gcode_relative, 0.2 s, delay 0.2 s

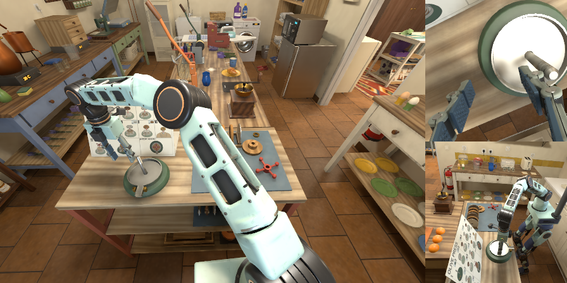R 482 449 137, -1 -3 -100, -24 -97 3, 66. Base. Camera 2 128 657, 72 -6 -70, -9 -100 0

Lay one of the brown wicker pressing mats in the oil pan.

G91 G1 X18.5 Y-39.8 Z1.7 A-1.7 B-1.7 C-7.7 S66.3
